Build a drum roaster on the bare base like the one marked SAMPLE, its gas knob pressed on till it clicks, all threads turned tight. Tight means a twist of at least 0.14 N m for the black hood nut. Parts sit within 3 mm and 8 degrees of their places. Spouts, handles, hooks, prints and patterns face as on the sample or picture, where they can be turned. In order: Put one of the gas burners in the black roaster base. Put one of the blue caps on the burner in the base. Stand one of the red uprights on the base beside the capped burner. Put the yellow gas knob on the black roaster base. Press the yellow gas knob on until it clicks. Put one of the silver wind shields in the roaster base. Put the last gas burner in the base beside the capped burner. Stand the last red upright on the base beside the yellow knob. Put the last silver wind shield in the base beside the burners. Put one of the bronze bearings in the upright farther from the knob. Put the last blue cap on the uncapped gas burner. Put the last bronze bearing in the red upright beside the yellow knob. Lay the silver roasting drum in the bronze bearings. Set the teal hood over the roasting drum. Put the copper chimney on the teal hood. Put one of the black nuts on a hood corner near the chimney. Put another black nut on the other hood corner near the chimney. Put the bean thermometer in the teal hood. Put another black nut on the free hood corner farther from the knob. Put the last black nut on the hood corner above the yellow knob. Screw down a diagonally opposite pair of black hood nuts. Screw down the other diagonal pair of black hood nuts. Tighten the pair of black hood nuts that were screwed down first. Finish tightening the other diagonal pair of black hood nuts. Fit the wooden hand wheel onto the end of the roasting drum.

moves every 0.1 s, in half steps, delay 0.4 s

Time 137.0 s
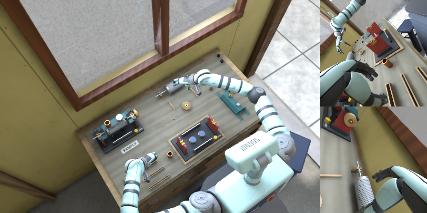C564 R522867463490599514407486535080t513493604i520585605m505586605e619829425 L479868348500600501443501418043t513489604i521433605m505433605e468802261

R486540524504542514500
R492544514501526510500
R499538506501512505500
R502528501
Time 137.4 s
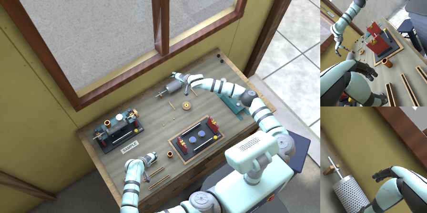C564 R516871473485597520432475569080t513493604i520585605m505586605e609831422 L479868348500600501443501418043t513489604i521433605m505433605e468802261

R503514499
R504504498500502500500
hold
hold
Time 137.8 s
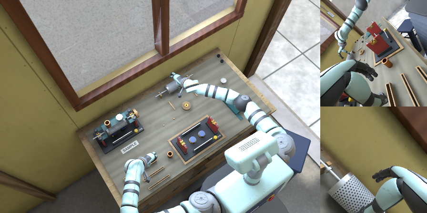C564 R513880476483596524447471579080t513493604i520585605m505586605e602836418 L479868348500600501443501418043t513489604i521433605m505433605e468802261

hold
R503500499t500507501i500496500m500495500
R504504498
R504506498t500506500i500496500m500495500
R504508498i500497500m500496500
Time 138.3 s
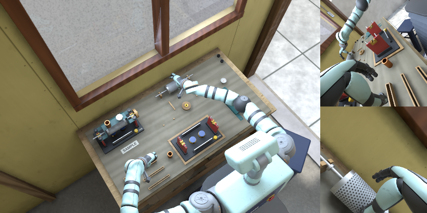C564 R513882476483596524447471580080t513493604i520585605m505586605e601838417 L479868348500600501443501418043t513489604i521433605m505433605e468802261

R504508498t500502500i500499500m500498500
R504508498t499500500
R502508497500498500500i500499500
R502508497
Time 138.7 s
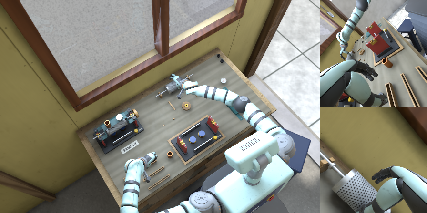C564 R513883476483596524447471580068t513500605i520581606m505581605e601838417 L479868348500600501443501418043t513489604i521433605m505433605e468802261

R502508497
R504508498
R504508498502500501500t501500500
R504504498
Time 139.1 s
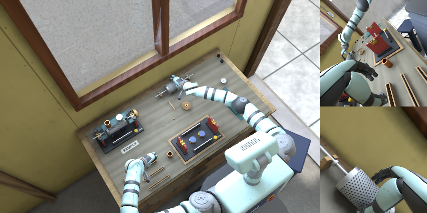C564 R513886476483596524447471579067t512500605i520579606m505579605e600839416 L479868348500600501443501418043t513489604i521433605m505433605e468802261

hold
hold
Rm500499500
Rt500504500i500496500m500495500
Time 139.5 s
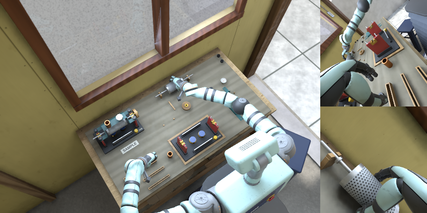C564 R513888476483595524447470579066t512500605i520579606m505579605e600841415 L479868348500600501443501418043t513489604i521433605m505433605e468802261

hold
Rt500504500m500495500
Rt500504500i500497500m500495500
Rt500504500i500496500m500495500
Rt500504500m500501500
Rt499500500i500496500m500501500
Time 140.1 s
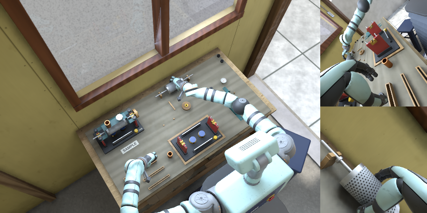C564 R513888476483595524447470579059t513503605i520575606m505575605e600841415 L479868348500600501443501418043t513489604i521433605m505433605e468802261

Rt500503500i500499500m500497500
Rt500509500i500497500m500494499
Rt501514499i500495500m500492499
R504486498i500494500
R504472498t501514499i499493500m500492499
R505450496500498500500e506474513
R507430492
R515414483500494500500
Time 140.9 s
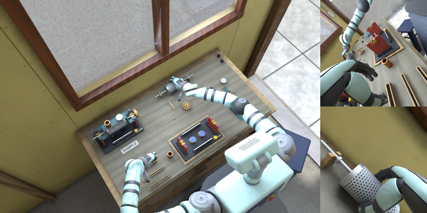C564 R513889476483595524447470579053t513507605i520573606m505573605e600841415 L479868348500600501443501418043t513489604i521433605m505433605e468802261

R523406472500490500500
R536412454500488500500
R546424437498488499500e568472526
R554442423498488499500e570476522
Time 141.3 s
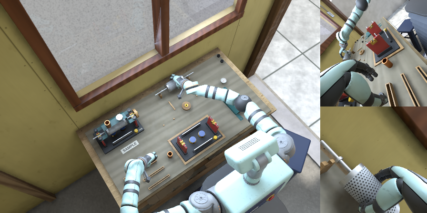C564 R513879475483595524446470579052t513507605i520572606m505572605e603836418 L479868348500600501443501418043t513489604i521433605m505433605e468802260

R560456417498488499500e572484516
R562466413498488499500e568488510
R563472412498488499500e566488506
R564480410498488499500e561488503
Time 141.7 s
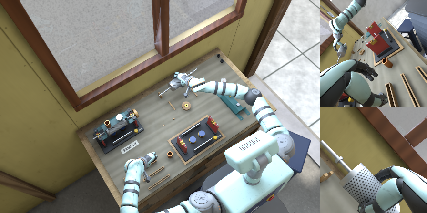C564 R520862466481595523440470574052t513507605i519572606m505572605e616830424 L479868348500600501443501418043t513489604i521433605m505433605e468802260

R562484409498488499500e557488501
R561484411498488499500e552486498
R562484413498488499500e550486497
R556488419498490499500e541486496
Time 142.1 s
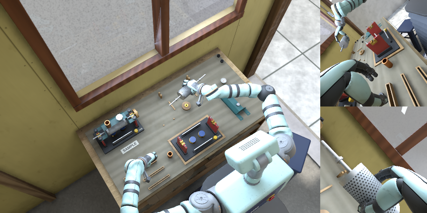C564 R533854447479595522433470568052t513507605i519572606m505572605e632827427 L479868348500600501443501418043t513489604i521433605m505433605e468802261

R548490430e527488497
R536490449498498499500e517490498
R525494466e510492499
R514496480
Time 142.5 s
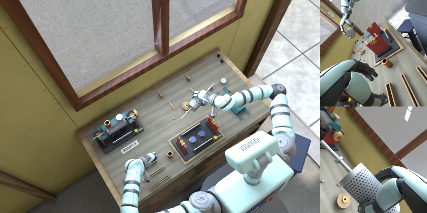C564 R546851428477595520427470562052t513507605i519572606m505572605e645824427 L479868348500600501443501418043t513489604i521433605m505433605e468802261

R506494490t499514499i500494500
hold
hold
hold
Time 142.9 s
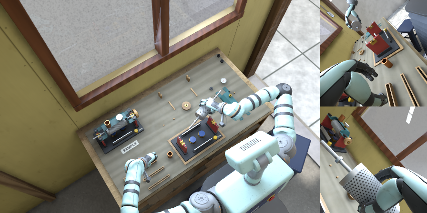C564 R554850416477596519426470560052t513507605i519572606m505572605e649822426 L479868348500600501443501418043t513489604i521433605m505433605e468802261

R503496499 L501498498
hold
Re502498497 Le496498507
Re504494493 L503498499e496494507
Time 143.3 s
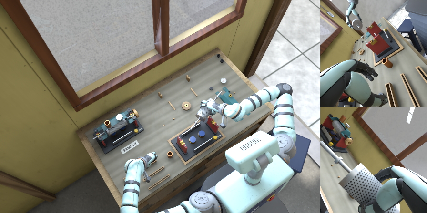C564 R555850415477596518426471560052t513507605i520572606m505572605e649821426 L479868348500600501443501418043t513489604i521433605m505433605e468802261

R502498497e504492493 Le495492509
Re504494493 Le497492510
Re506492490 Le497490510
R503498499e507490488 Le496486511
Re507488488 Le496484511
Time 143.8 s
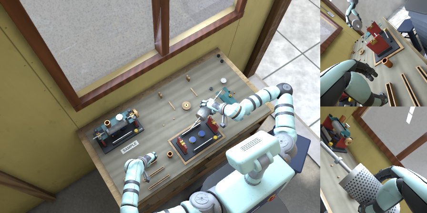C564 R554850416477596519426471560052t512507605i520572606m505572605e650820425 L479868348500600501443501418043t513489604i521433605m505433605e467801261

Rt501514499e505488487 Le497486512
Re506484485 Le497486512
Re506482485 Le497484512
Re505484484 Le499484513
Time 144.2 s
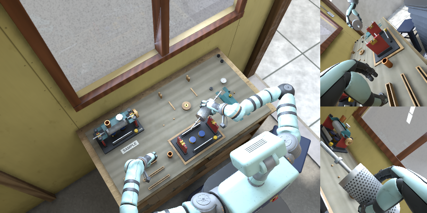C564 R554850415477596519426471560052t512507605i520572606m506572605e651818423 L479868348500600501443501418043t513489604i521433605m505433605e467798262

Re505484484 Le500486512
Re505480484 Le500486512
Re504480486 Le502484513
Re504480486 Le502486513
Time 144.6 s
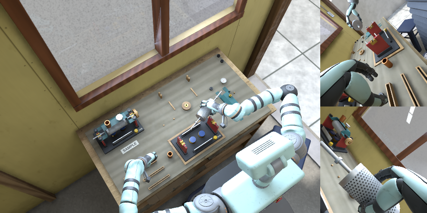C564 R555850415477596518426471560052t513507605i520572606m506572605e652815420 L479868348500600500443501418043t513489604i521433605m505433605e467794264

Re502480485 Le503488511
Re502478485 Le503486511
Re501478487 Le503486511
R504494498e500480488 Le503488511
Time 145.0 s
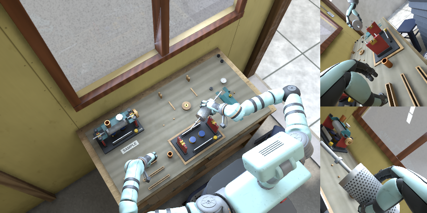C564 R555850415477596519426471560052t513507605i520572606m506572605e653811417 L479868348500600501443501418043t513489604i521433605m505433605e467790266

Re501482491 Le504490509
Re501486491 Le503492506
Re498488492 Le503492506
Re499488495 L501494498e503492506
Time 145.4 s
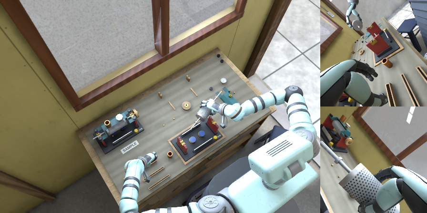C564 R555851415477596518426471560052t513507605i520572606m506572605e654806413 L479868348501600500443501418043t513489604i521433605m505433605e468787268

R501494498e499490495 Le502494504
Re498492496
Rt502514499m499493499 L503494499
hold
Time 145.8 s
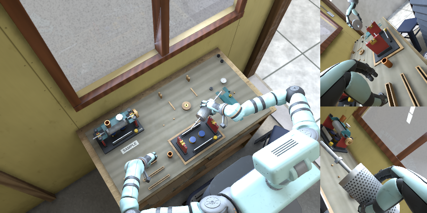C564 R555850415477596518426471560052t513507605i520572606m506572605e654803411 L479868348500600501443501418043t513489604i521433605m505433605e468785269

hold
hold
hold
R500492488
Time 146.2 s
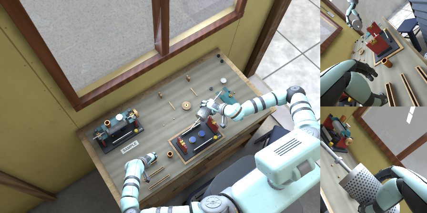C564 R554850415477596518426471560052t513507605i520572606m505572605e654801410 L479868348500600501443501418043t513489604i521433605m505433605e469784270

R495492476502504501500
R487494462500510500500
R481496449500514500500t499514499m500493499
R473498436500518500500
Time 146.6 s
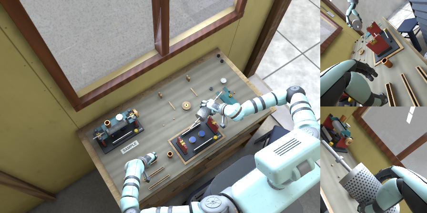C564 R554850415477596518426471560052t514507605i520572606m505572605e654801410 L479868348500600501443501418043t513489604i521433605m505433605e469784270

R470502425500522500500e431566460
R472518426502524501500e432570446
R475534435502524501500e441568438
R486542457501520503500e462550450
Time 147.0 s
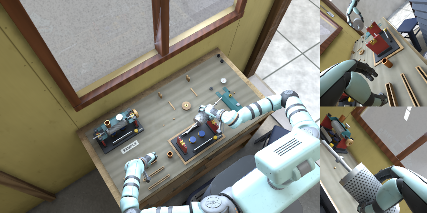C564 R551850406479596520431471566052t514507605i520572606m505572605e648808408 L479868348500600501443501418043t513489604i521433605m505433605e469783270

R496544479501512503500
R500536493500506500500
R503522499
R504510500
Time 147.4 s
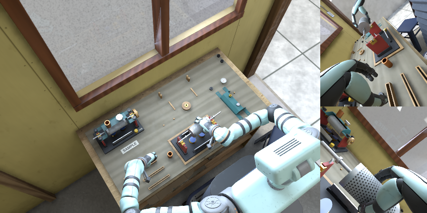C564 R544856392482595524444470577052t513507605i520572606m505572605e634823397 L479868348500600501443501418043t513489604i521433605m505433605e469783270

hold
hold
hold
R503496499
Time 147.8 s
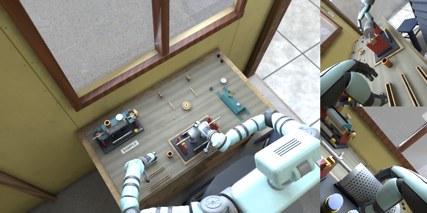C564 R544864390483595525447470580052t513507605i520572606m505572605e632828392 L479868348500600501443501418043t513489604i521433605m505433605e469783270

R503496499
hold
R503500499499498502500
R503504499496496502500
R503506499
R503506499
R503506499
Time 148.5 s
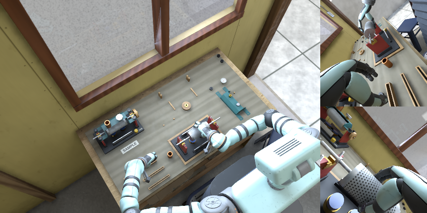C564 R544865390483595525447470580052t513507605i520572606m505572605e632828392 L479868348500600501443501418043t513489604i521433605m505433605e469783270

R504506498
R504506498
R503504499
R503500499
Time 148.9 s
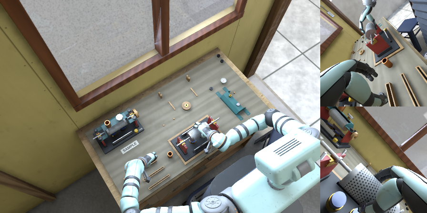C564 R544867390482596523446471579052t513507605i520572606m505572605e633827392 L479868348500600501443501418043t513489604i521433605m505433605e469783270

hold
hold
R503498499t500509500i500496500m500495500
Rt500502500i500499500m500499500
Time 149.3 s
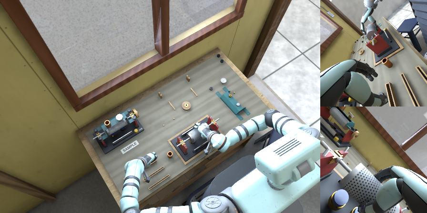C564 R544869390482596523446471579052t513507605i520572606m505572605e633828392 L479868348500600501443501418043t513489604i521433605m505433605e469783270

Rt500499500i500501500m500501500
Rt500499500i500502500m500502500
Rt500498500i500502500m500502500
Rt500498500i500503500m500503500
Rt500496500i500504500m500504500
Ri500503500
Rt500497500
hold
R503492499
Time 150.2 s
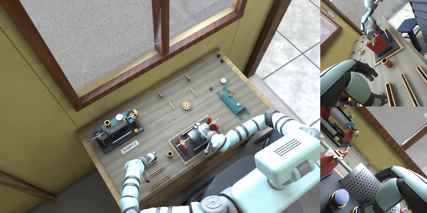C564 R544870390482596523446471579058t513504605i520575606m505575606e633828392 L479868348500600501443501418043t513489604i521433605m505433605e469783270

R503480499e496492507
R503466499e497490510
R502448501e498492508
R509436508498500499500e503490511
R525436528495500497500e520478525
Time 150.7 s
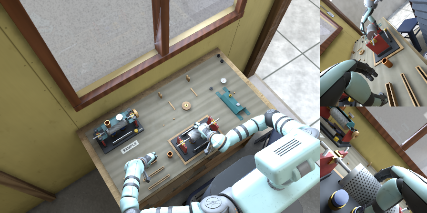C564 R544869390482596523446471579064t513501605i520577606m505578606e633828392 L479868348500600501443501418043t513489604i521433605m505433605e469783270

R542444555491500492500e540464539
R555464572487500490500e555452544
R561486582485500489500
R564498586484500488500
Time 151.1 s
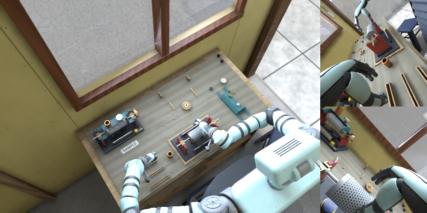C564 R545857392483596522446472579064t513501605i520578606m505578606e633826394 L479868348500600501443501418043t513489604i521433605m505433605e469783270

R565502584484500488500
R563506583484498488500
R563510583485498489500e550448518
R562514585485500489500e540452514
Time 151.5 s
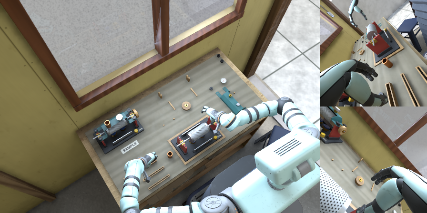C564 R557852408490599512444485581064t513501605i520578606m505578606e645816403 L479868348500600501443501418043t513489604i521433605m505433605e469783270

R562516585485500486500
R561520582485500486500
R561524582485500489500
R560528579485500489500
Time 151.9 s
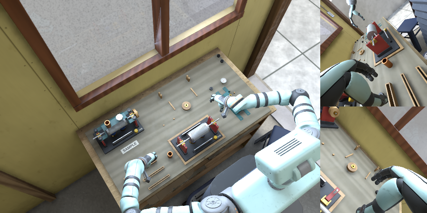C564 R571854426499600500442500582064t513501605i520578606m505578606e659805408 L479868348500600501443501418043t513489604i521433605m505433605e469783270

R556536574485500489500
R551550567485498489500
R542560555489498491500
R528562535497500494500
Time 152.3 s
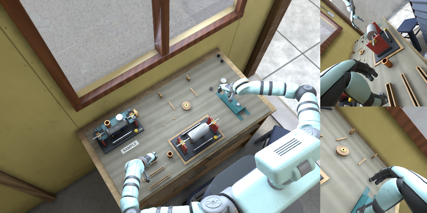C564 R584860444508599487443515581064t513501605i520578606m505578606e664798409 L479868348500600501443501418043t513489604i521433605m505433605e469783270

R515558518
R507544504501500498500
R504526498
R501512498
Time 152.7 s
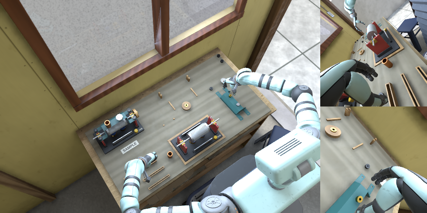C564 R595872458515596477444527578064t513501605i520578606m505578606e660799410 L479868348500600501443501418043t513489604i521433605m505433605e469783270

hold
R501498498
hold
hold
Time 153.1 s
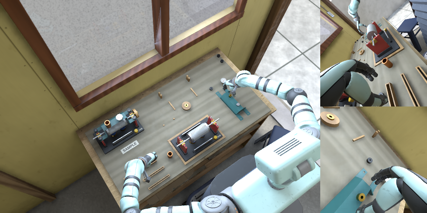C564 R596880459516596477444528578064t513501605i520578606m505578606e657804408 L479868348500600501443501418043t513489604i521433605m505433605e469783270

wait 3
R499498497
hold
hold
R501496498m500499500
R501500498t500504500i500497500m500495500
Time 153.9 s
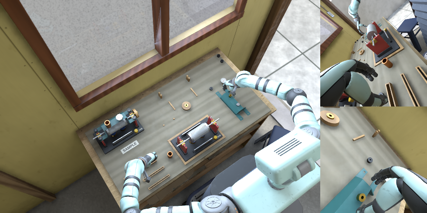C564 R596881459516596477444528578064t513501605i520578606m505578606e656805408 L479868348500600501443501418043t513489604i521433605m505433605e469783270

R501504498
R501508498i500497500
R501508498t500501500i500501500m500499500
R500508496t500505500i500498500m500497499
R500508496t500501500m501500500
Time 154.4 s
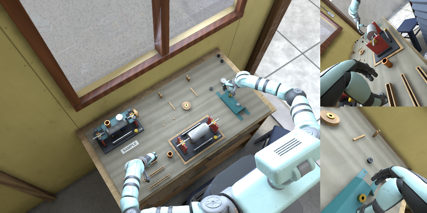C564 R596881459516596477444528578061t513502605i520576606m505575606e656805408 L479868348500600501443501418043t513489604i521433605m505433605e469783270

R501508498t500503500i500499500m500498500
R503508499t500499500i500499500m500501501
R501508498m500501500
R499508497
